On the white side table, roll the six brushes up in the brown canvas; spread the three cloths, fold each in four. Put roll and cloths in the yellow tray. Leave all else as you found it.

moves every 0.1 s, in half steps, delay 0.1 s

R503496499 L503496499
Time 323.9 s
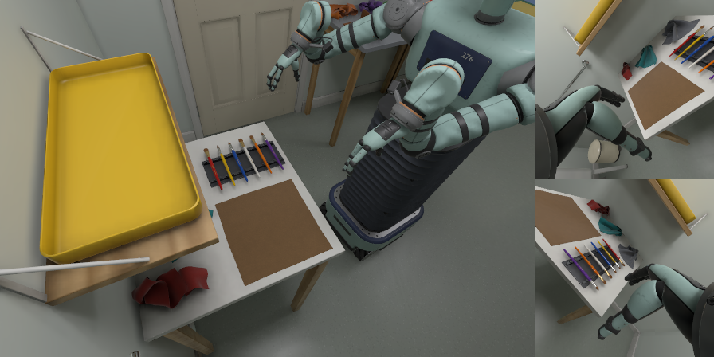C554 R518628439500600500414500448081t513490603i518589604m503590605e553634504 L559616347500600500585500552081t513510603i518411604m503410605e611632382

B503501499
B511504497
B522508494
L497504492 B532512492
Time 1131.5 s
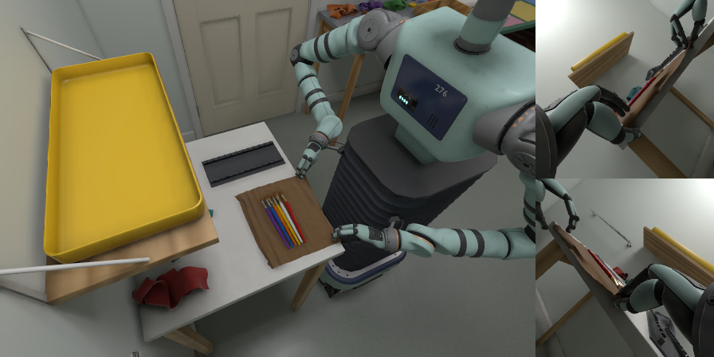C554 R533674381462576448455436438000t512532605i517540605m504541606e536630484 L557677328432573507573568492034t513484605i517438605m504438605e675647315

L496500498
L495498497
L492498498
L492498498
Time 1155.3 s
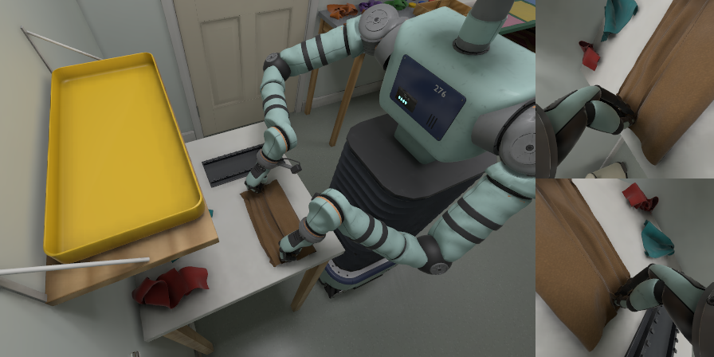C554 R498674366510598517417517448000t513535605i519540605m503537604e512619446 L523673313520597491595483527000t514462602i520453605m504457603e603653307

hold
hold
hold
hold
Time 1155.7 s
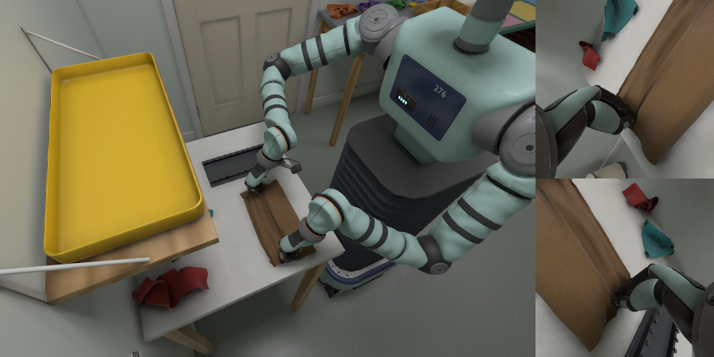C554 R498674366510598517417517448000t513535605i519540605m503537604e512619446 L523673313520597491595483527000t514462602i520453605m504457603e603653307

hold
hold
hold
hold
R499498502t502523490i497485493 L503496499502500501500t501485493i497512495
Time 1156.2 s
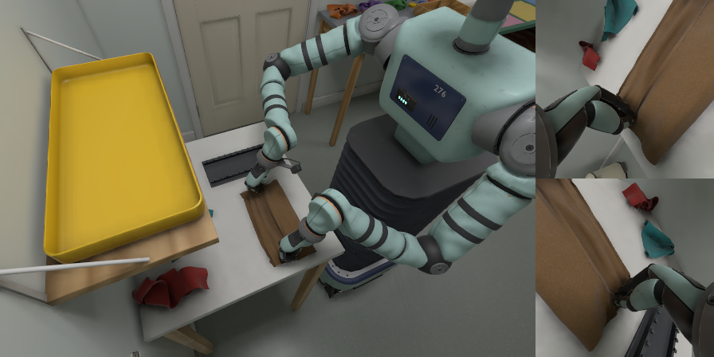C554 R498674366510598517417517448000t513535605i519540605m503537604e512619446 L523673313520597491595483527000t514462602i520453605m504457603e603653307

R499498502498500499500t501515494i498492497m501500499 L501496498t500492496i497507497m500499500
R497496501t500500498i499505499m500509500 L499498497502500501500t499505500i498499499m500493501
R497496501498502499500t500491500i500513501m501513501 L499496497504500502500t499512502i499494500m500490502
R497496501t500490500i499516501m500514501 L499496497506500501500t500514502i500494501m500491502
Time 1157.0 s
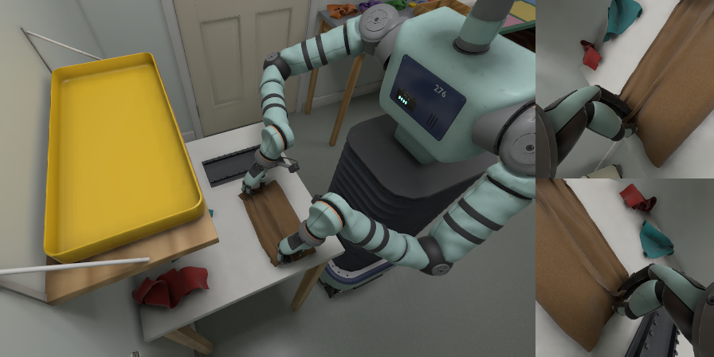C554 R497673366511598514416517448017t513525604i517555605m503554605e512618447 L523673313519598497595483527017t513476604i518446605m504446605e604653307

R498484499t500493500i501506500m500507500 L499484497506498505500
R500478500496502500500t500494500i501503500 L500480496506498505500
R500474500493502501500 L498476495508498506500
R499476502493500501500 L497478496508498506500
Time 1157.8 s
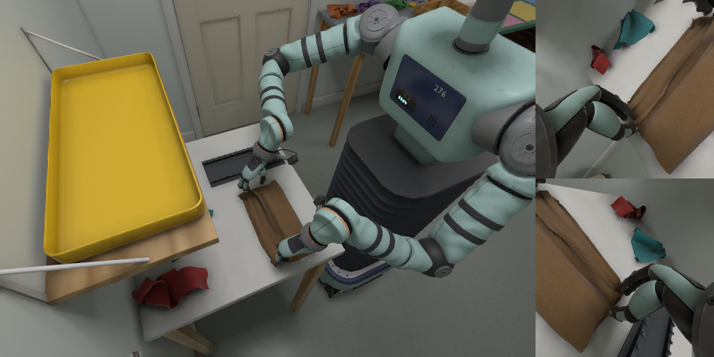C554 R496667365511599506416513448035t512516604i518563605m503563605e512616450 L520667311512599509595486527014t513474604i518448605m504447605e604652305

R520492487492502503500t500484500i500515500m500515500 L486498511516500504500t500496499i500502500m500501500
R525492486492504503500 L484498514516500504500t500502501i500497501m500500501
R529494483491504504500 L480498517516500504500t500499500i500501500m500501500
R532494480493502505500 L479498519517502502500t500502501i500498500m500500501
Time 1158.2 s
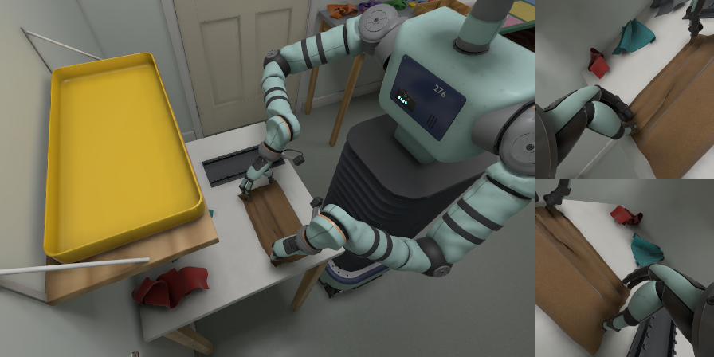C554 R500666362509600500414508449071t512498605i518581605m503581605e513618449 L516667314509598520596486526009t513471604i518450605m503448605e602652306

R533494478493504505500 L481496520517502502500i500499500
R533494478491504504500e504512482 L481496520516500504500
R532496480493504505500 L481498520516500504500
R531496482494502504500 L481498520514500503500m500500499e488492496
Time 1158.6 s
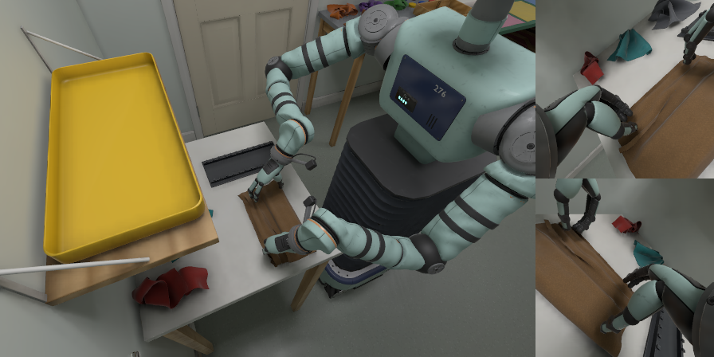C554 R506665357505600494413502451074t512496604i518582605m503582605e514622446 L512667318508594532596484523012t513473604i518449605m503448606e599651308

R526496484494502504500 L485498517513500502500e489490490
R522496487496502503500 L489498513511500501500e492490489
R519496489496502503500 L493496510508500502500e493492487
L496496507
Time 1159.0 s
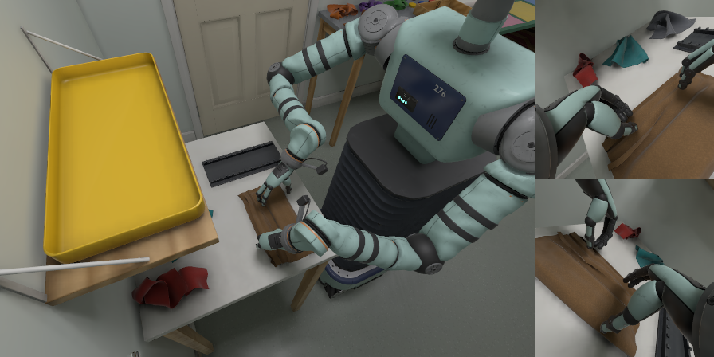C554 R512665353503599490412497453074t512496604i518582605m503582605e516625442 L508667322507591542596483521012t513473605i518449605m503448605e597649306

hold
L502496501
hold
hold
hold
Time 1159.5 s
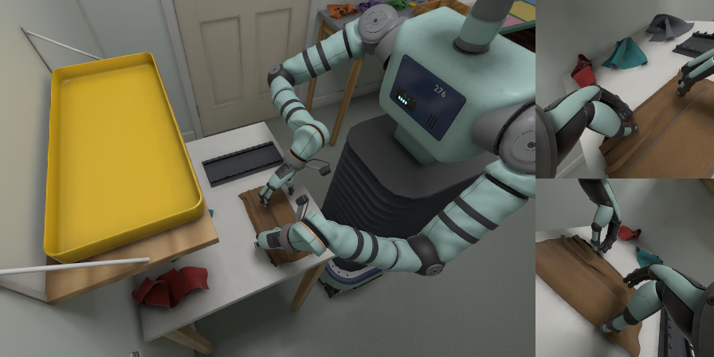C554 R513665353502599489412496453074t512496604i518582605m503582605e516625442 L507667323507590543596483521012t513473605i518449605m503448605e596649305

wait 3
R500496500499500497500t500506500i500494500m500495500 L503496499t500506500i500494500m500494500
R495498497498498495500t500511500i500488500m500489500 L506496501t500512500i500488500m500489500
R491498496497498492500t500512500i500488500m500488500 L508496502499498497500t500515500i500485500m500486500
R491498496496498491500t500511500i500494500m500489500 L508496502
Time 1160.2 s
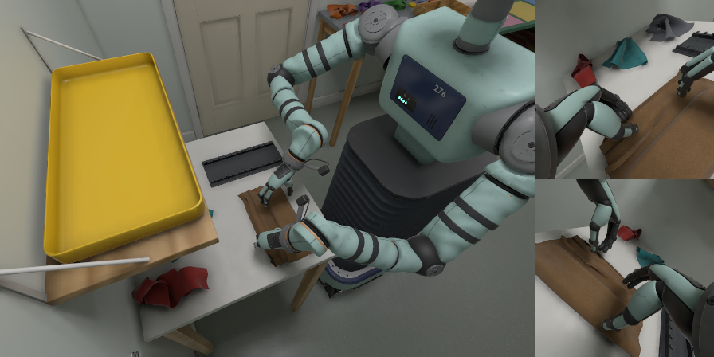C554 R512665352504599488412498452064t512501605i518577605m503578605e516625442 L508667323506590543596483521021t513477605i518444605m503443605e597649305

R490500497496498491500t500504500i500497500m500499500 L507498504
R490500497497500492500t500501500i500498500m500498500 L507498504
R490500497497500492500i500499500 L508496502498498499500
R491498496496498491500t501505500i500496500m500496500 L508498502
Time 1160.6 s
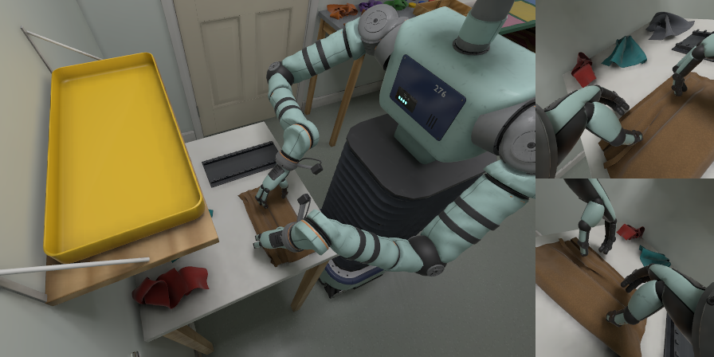C554 R510665351511598486412503452048t512509605i518570605m503570605e515624443 L509667323507590543596482522042t513488605i518433605m503434605e597650306

R491498496496498491500t500501500i500498500m500498500 L508498502
R490500497496498491500t500503500i500497500 L508498502501498498500
R490500497496498491500t500500499i499500500 L508498502
R490500497496500489500t500500499 L507498504498498499500
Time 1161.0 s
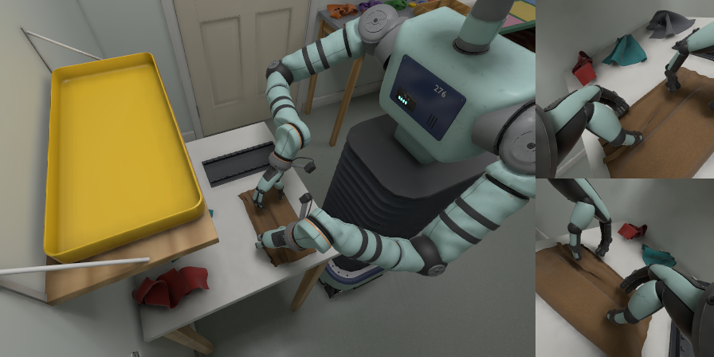C554 R508666350518597483414507450043t513511605i518567605m503567605e515623444 L510667324507590542595481523043t513489605i518433605m503433605e598650306

R491500496496500489500t500499500 L507498504
R491500496497498492500 L508496502499500497500
R491500496497498492500i501500500 L508496502
R493500496496498489500 L508498502500498500500
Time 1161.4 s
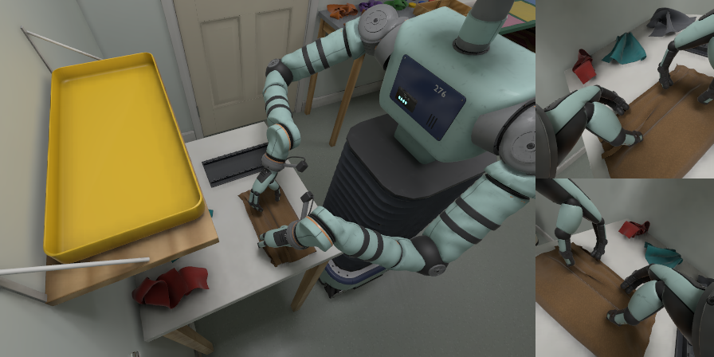C554 R506667349526595481415513449043t513511604i517567605m503567605e514622444 L512667324508591542595480524043t513489605i518433605m503433605e599650306

R492502498496498489500t500501500 L508498502498498499500
R490502497498498490500 L508498502499498497500
R492502498498500490500 L505500503
R495502497499500493500t500499500i500501500 L504500502501500498500
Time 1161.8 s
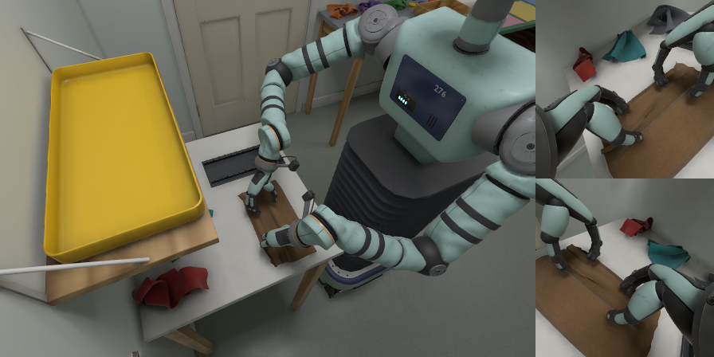C554 R504667348534592480417519448043t513511604i518567605m503567605e514622444 L513668324509591541594479526043t513489605i518433605m503433605e600651306

R498502499501498494500t500499500 L504500500499500497500
R500504500501500494500 L504500500
R502506501502500496500 L502504501501500498500
R502506501504500497500 L502506501
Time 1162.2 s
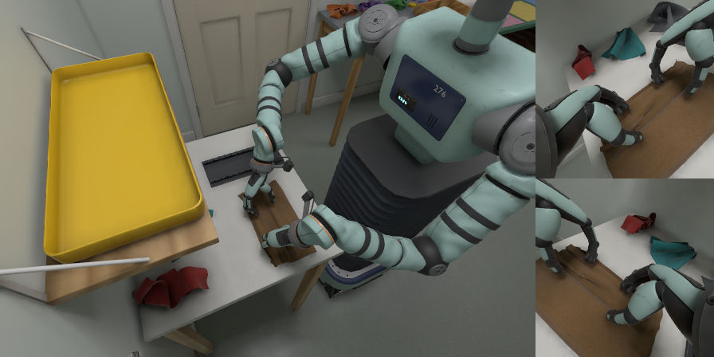C554 R503669348539590480418523447044t513511604i518568605m503567605e514622443 L513668324510591541594478526043t513489605i518433605m503433605e600651306

R500506500504500497500 L502506501501500498500
R502506501502500496500 L502508501
R502504501 L500506500501500498500
R502502501501500498500t500501500i500499500 L502504501
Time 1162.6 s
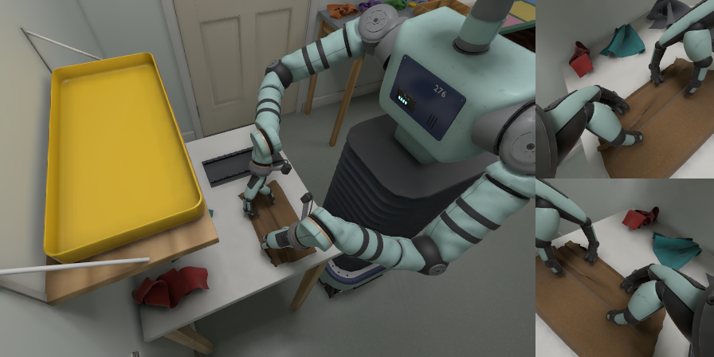C554 R503671348541589482419527448044t513511604i518568605m503567605e514622442 L513671325511590542594476526043t513489605i518433605m503433605e600651306

R502502501499500502500 L502502501499500502500
R504502502496500507500 L502502501496500507500
R504502502496500509500 L504502500496500512500
R504504502494500508500 L504502500496500512500m500499501
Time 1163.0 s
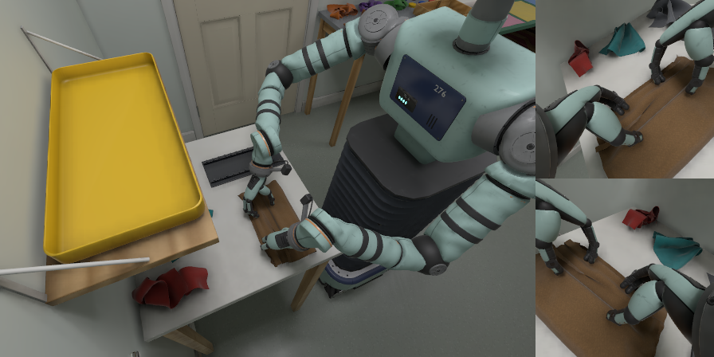C554 R503672348540590481419525447043t513511604i518567605m503566605e515623443 L513672325510591541594478526043t513489605i518433605m504434605e601652307

R504502502495500506500 L504500502498500508500
hold
Rm500502501 Lm500498501
hold
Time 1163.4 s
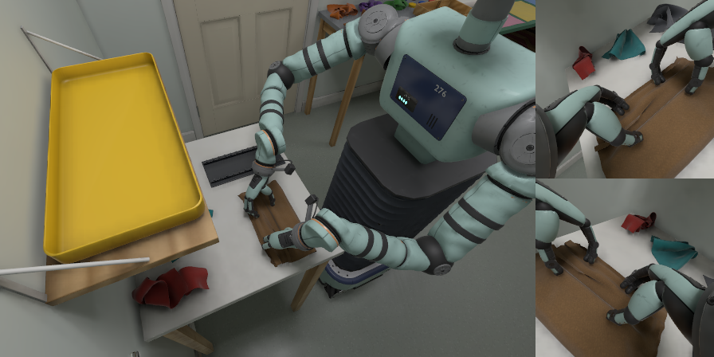C554 R503672348535591478418519447042t513511604i518567605m503566605e516624444 L514672325504592540595485526043t513489605i518433605m504434605e604653307

hold
R504500502500500500500t500498500i500502500m500505501 L502500501t500501500i500499500m499496501
Ri500503500m500506501 L504500502500500500500t500502500i500497500m499494501
R505502503499502502500t500497500m500507501 L505500503t500503500m499493501
R506502501m500508501 L506500501500500500500t500502500m500493501
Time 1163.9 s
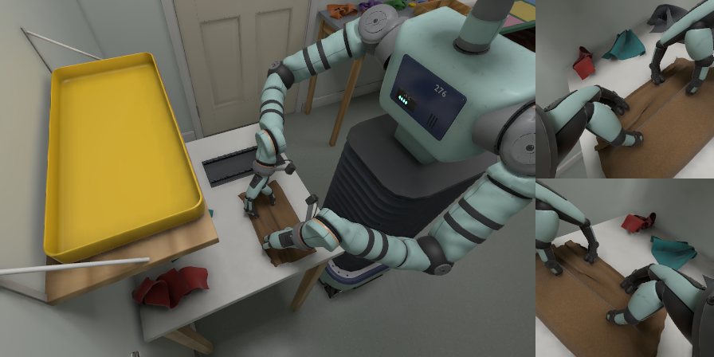C554 R503672348535591478417518447045t513510604i518569605m504567605e516625445 L514672325504592540595485526045t513490605i518431605m503433605e604653307

R506502501499500502500t500497500i500503500m499509501 L504502500499500502500t500503500i500498500m500491501
R505502503i500502500 L504502502
R504502502t500496500i500503500m499511500 L505502503t500503500i500497500m499490500
R504502502500500500500t500498500 L504502502500500500500
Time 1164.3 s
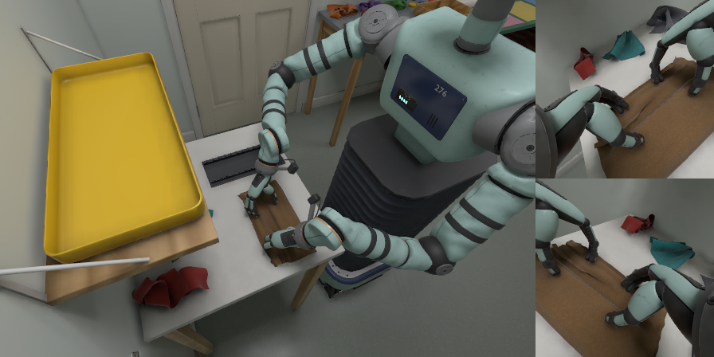C554 R504672349533591477417516447051t513508604i518571605m504571605e516625446 L515672325502592539595486527051t513492605i518429605m504429605e605654307

R505502503t500496500i500503500m499512500 L504502502t500504500i500496500m499489500
R504502502499500502500t500498500 L504502502500500500500t500503500i500498500
R504502502t500496500i500504500m499511501 L504502502t500504500i500497500m500489500
R505502503m499510501 L504502500502500501500
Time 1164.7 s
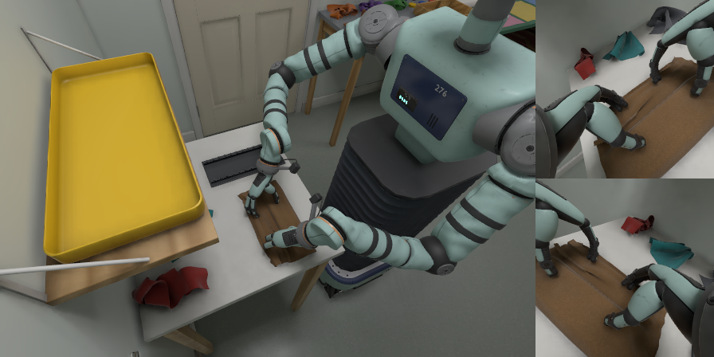C554 R505672349531592476417515447059t512504605i518574605m504577604e517626446 L516672325501592539596487527059t513496605i518426605m503424604e606654307

R504504502500500500500t500496500i500504500m499511500 L504502500t500503500i500496500m500489500
R504504502m499510500e499498502 L504502502500498500500t500503500
R505504503500500500500t500497500i499503500m499511500e499498502 L504502502t500503500i500496500m499492500
Rt500497500i499503500m499511500 L504502502500500500500t500503500m499493500
